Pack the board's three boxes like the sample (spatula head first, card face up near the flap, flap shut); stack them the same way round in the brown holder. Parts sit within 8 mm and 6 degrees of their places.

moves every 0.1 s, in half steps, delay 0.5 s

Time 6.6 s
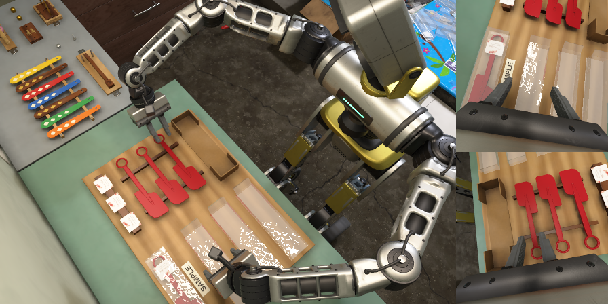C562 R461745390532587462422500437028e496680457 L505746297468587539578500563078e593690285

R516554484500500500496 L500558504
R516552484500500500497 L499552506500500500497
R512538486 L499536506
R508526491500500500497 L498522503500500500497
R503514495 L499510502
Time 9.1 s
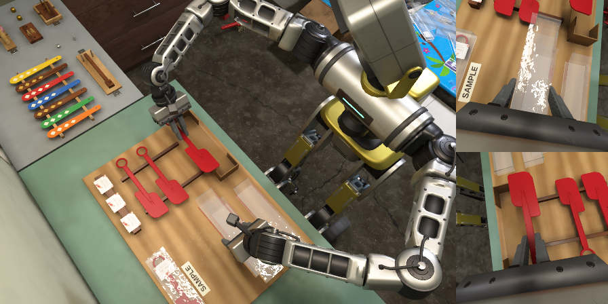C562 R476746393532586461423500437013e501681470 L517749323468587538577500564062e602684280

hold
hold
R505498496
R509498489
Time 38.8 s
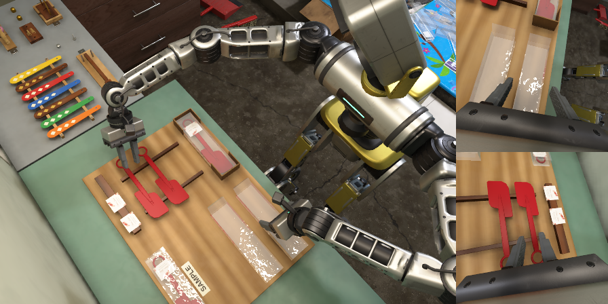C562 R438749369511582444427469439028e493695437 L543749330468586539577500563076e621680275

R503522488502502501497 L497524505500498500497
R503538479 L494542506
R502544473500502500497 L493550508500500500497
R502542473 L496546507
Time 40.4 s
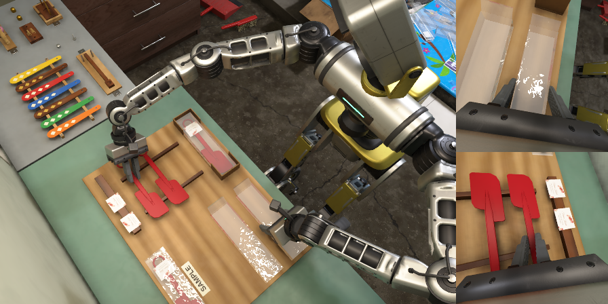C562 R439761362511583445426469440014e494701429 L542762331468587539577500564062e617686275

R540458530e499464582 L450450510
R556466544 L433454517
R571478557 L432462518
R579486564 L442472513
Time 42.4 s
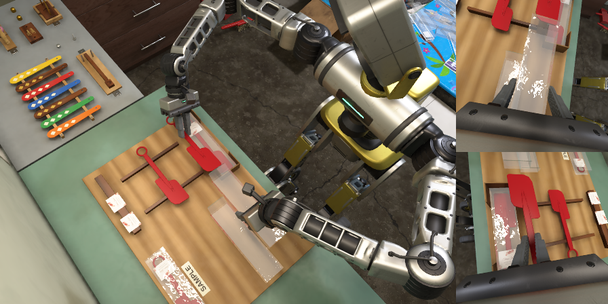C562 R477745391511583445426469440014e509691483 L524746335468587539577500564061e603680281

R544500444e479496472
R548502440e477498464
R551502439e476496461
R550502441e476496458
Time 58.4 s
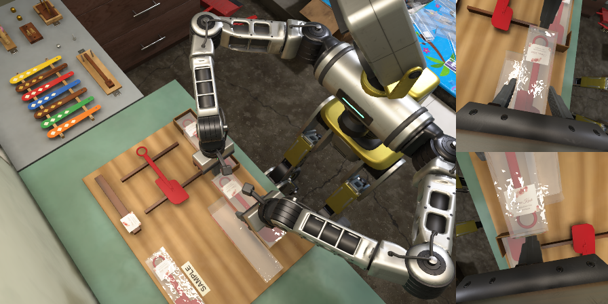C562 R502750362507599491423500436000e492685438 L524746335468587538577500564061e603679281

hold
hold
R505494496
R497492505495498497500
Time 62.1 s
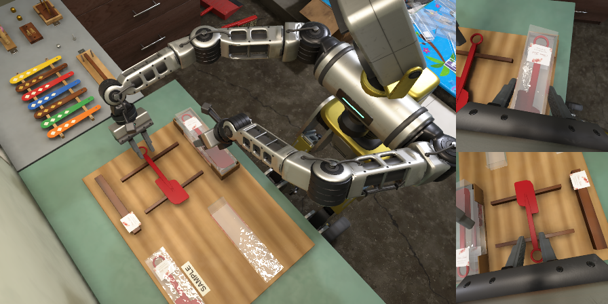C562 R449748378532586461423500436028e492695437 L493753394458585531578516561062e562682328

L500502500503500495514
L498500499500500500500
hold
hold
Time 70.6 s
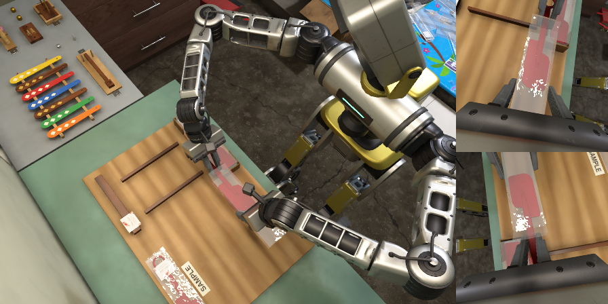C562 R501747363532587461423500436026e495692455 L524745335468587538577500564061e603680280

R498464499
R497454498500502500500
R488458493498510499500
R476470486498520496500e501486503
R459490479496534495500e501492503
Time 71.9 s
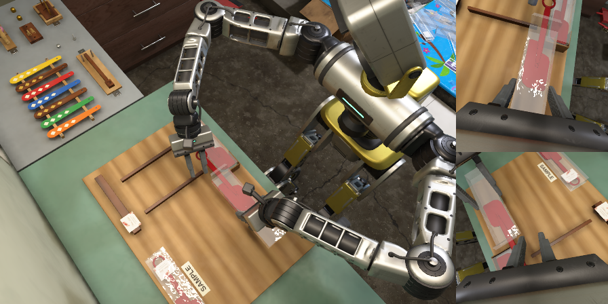C562 R486739355514583446403500476026e495689455 L524745335468587538577500564061e603680280

R437520466492556502500
R438522467493556505500
R438522467493556505500
R439520469493552505500e498514436
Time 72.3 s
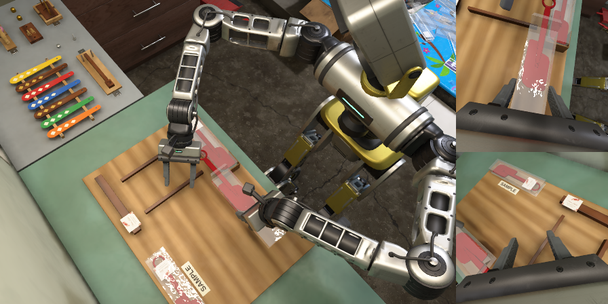C562 R472743348489579439401500517061e494690451 L524745335468587538577500564061e603680280

R444518472493548505500
R459512479494538506500
R474510485498524503500
R485502494499512502500
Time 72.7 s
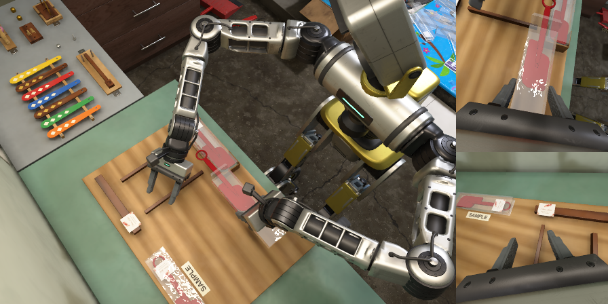C562 R458748340463574444416500555061e492692440 L524745335468587538577500564061e603680280

hold
hold
hold
R496508495
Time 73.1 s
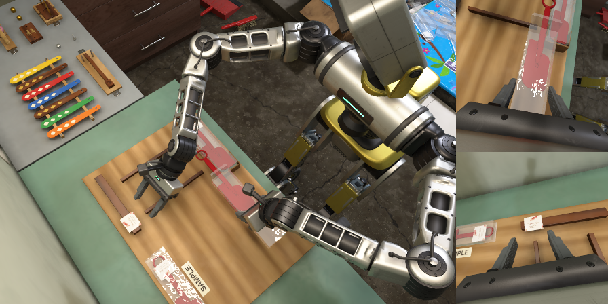C562 R449751335447571454434500576061e493695430 L524745335468587538577500564061e603680280

R491518492
R483528486
R479534481502502501500
R480532482
R485524487
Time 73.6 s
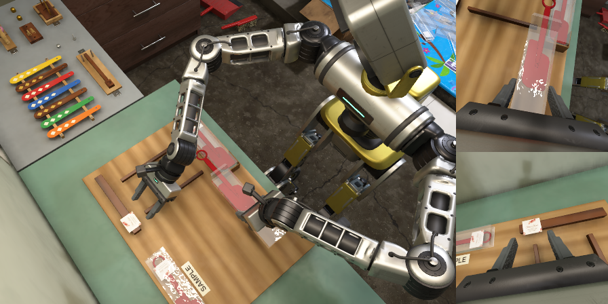C562 R449751335446571454436500577061e493696429 L524745335468587538577500564061e603680280

R489514491
hold
R498502499
hold
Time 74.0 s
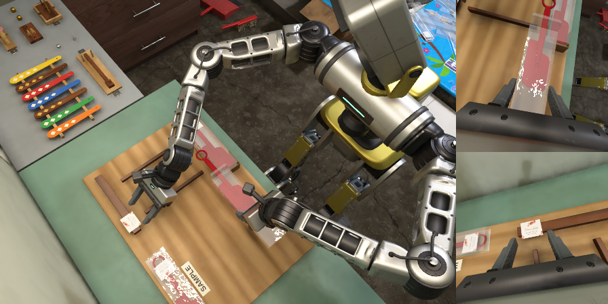C562 R445757332445571455436500577061e494700423 L524745335468587538577500564061e603680280

R499500502500500500487
hold
hold
hold
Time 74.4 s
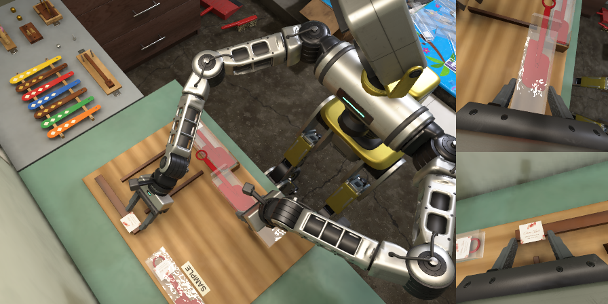C562 R443760330445571455437500577061e495701421 L524745335468587538577500564061e603680280

hold
hold
R503492502500498500500
R509484508500494500500
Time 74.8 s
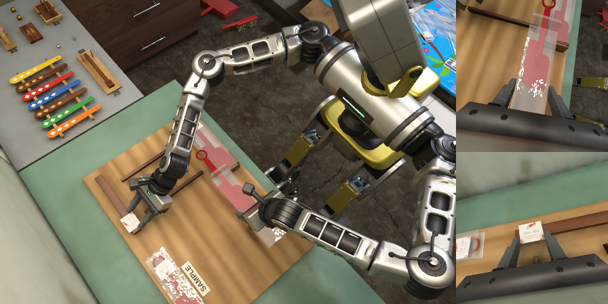C562 R443760331445571455437500577049e495701421 L524745335468587538577500564061e603680280

R521472519500484500500
R537464533500470500500
R548460544498454499500e488464588
R555462553498444499500
R560462556500440500500
R562462557501438498500
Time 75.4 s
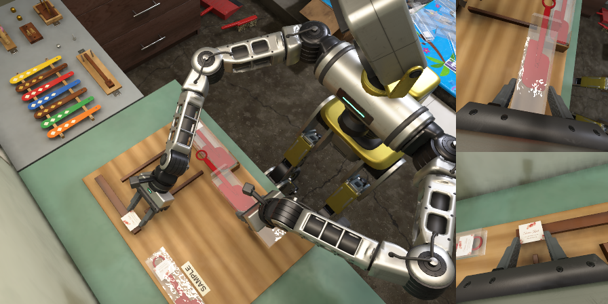C562 R446756333449571451430499572049e494699425 L524745335468587538577500564061e603680280

R562464557501438498500
R562468557500438500500
R564478558498436499500
R566484559498436499500
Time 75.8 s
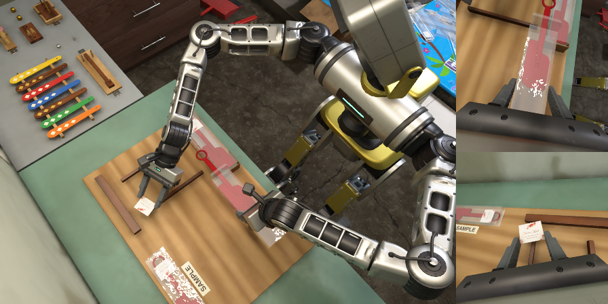C562 R458747345473571435408499538049e493692445 L524745335468587538577500564061e603680280

R569490561498436499500
R569494561501436498500
R566496559501440498500
R560496556500444500500
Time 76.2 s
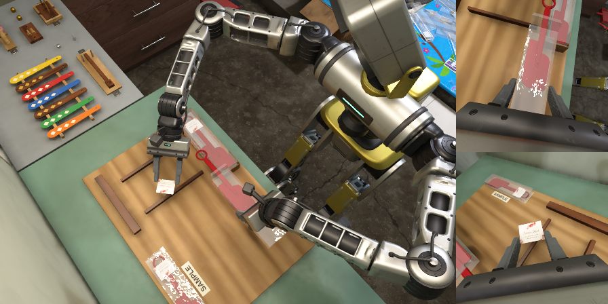C562 R469742356500571429400500500049e496692460 L524745335468587538577500564061e603680280

R547496543500456500500
R531498527501472498500
R515500513501486498500
hold
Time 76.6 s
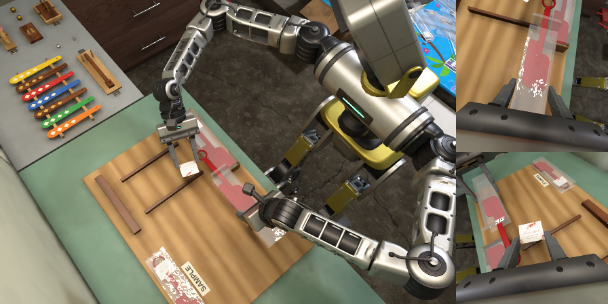C562 R484740368531571437410500456049e499694467 L524745335468587538577500564061e603680280

hold
hold
R502506497
R505514496
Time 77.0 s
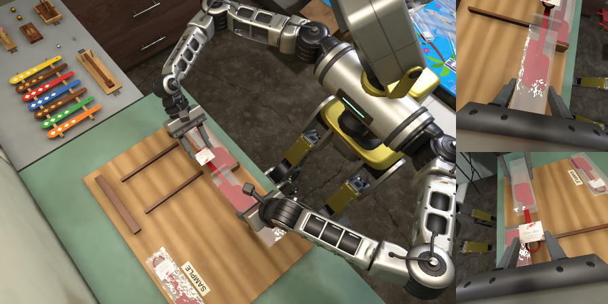C562 R491739375545571445423500437049e500695469 L524745335468587538577500564061e603680280

R507522495
R507526492
R506522494
R502514497
R501506498
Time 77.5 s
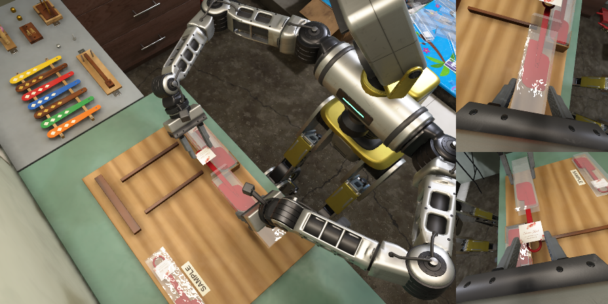C562 R491741375545571446423500436049e500695468 L524745335468587538577500564061e603680280

R501502498500500500510
hold
hold
hold
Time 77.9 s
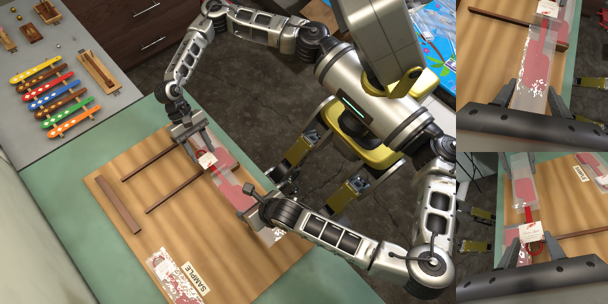C562 R492745374545571446423500436049e499697468 L524745335468587538577500564061e603680280

R493502508
R486504517
R474508529
R468512535e506498513
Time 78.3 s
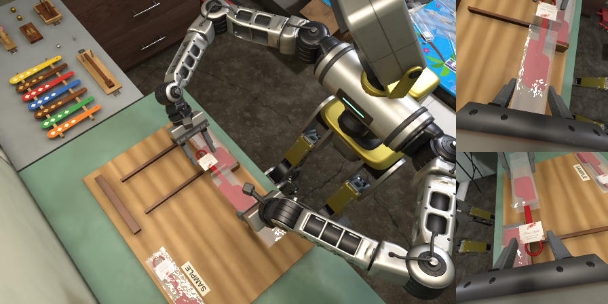C562 R493746373545571446423500436059e499697467 L524745335468587538577500564061e603680280

R472512532e504496509
R481508521e503498506
R491504511e501498503
hold
hold
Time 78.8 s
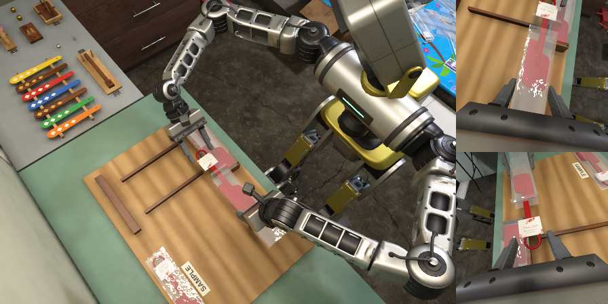C562 R489747378545571446423500436059e500697469 L524745335468587538577500564061e603680280

R500500500498500499460
R500500500498500499460
R500500500500500500470
hold
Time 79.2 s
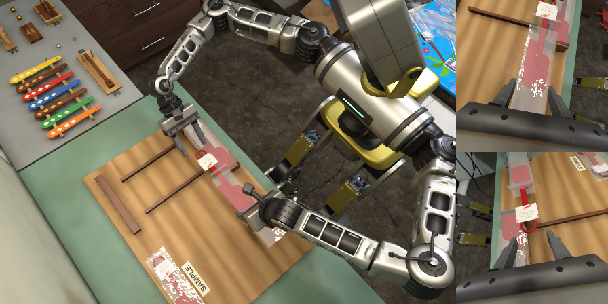C562 R485748382545571446423500436059e501696470 L524745335468587538577500564061e603680280

hold
R501500498
R503500495
R509500489
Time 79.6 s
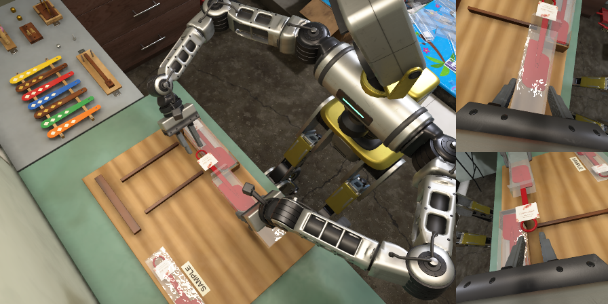C562 R485748382545570445423500436014e501696470 L524745335468587538577500564061e603680280

R514500483
R524500475
R530500464
R537500456
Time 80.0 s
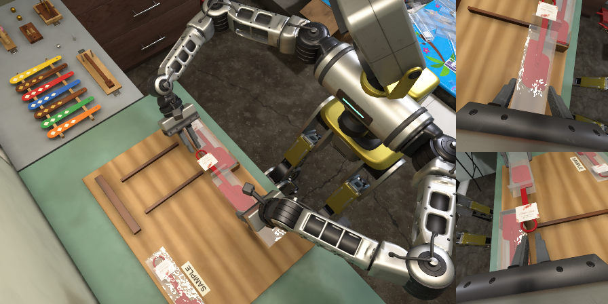C562 R486748381545570445423500436014e501696470 L524745335468587538577500564061e603680280

R540500451502500501500
R542498451503500502500
R540496451503500502486
R535498460503500502500
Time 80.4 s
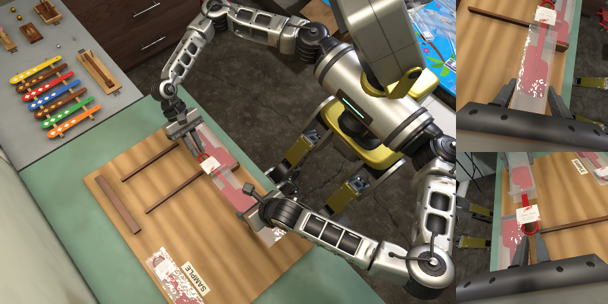C562 R490748376545570445423500436014e500697468 L524745335468587538577500564061e603680280

R528498468504500505500
R521496475
R513496482
R509498489
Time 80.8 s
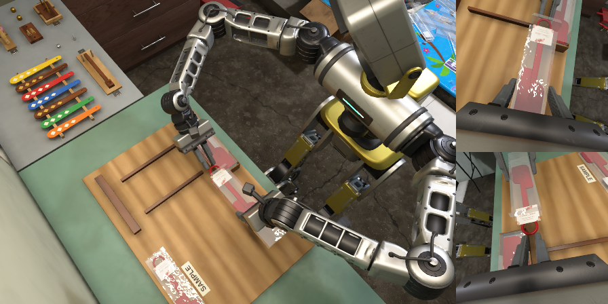C562 R499748365545572447423500436000e497697462 L524745335468587538577500564061e603680280

R506498494
hold
hold
L499500502
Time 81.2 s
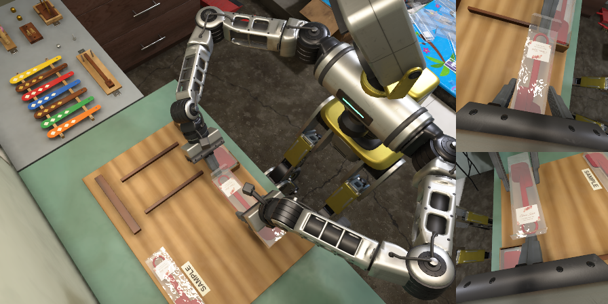C562 R504747360543574448423500436000e496697458 L524745335468587538577500564061e603680280

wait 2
R499500502
R495500504
R493502508
hold
R500502500
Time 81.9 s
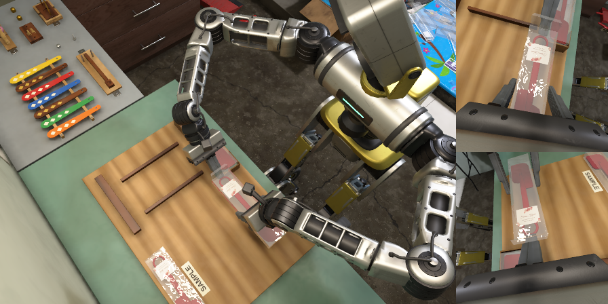C562 R504747359543574448423500436000e496697457 L524745335468587538577500564061e603680280

R506500494
R507500492
R505498496
R502498497
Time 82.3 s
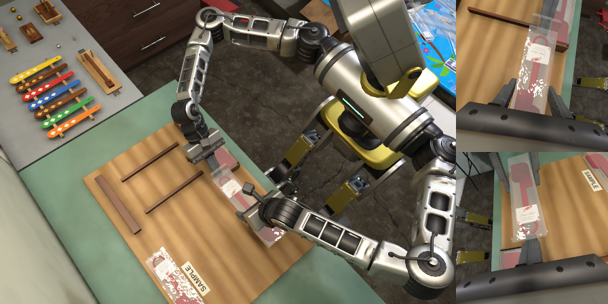C562 R503747360543574448423500436000e496697458 L524745335468587538577500564061e603680280

R501500498
hold
hold
R499500502
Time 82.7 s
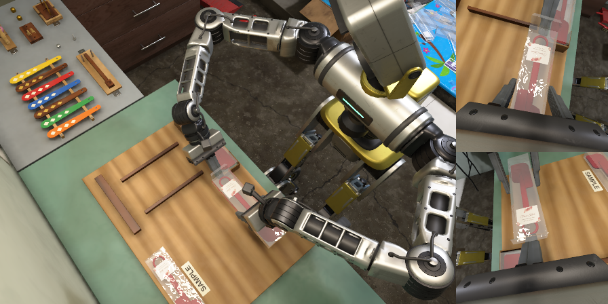C562 R504747359543574448423500436000e496697457 L524745335468587538577500564061e603680280

R497500505
R493502508
R494502506
R500500500
R504500493
R507500492
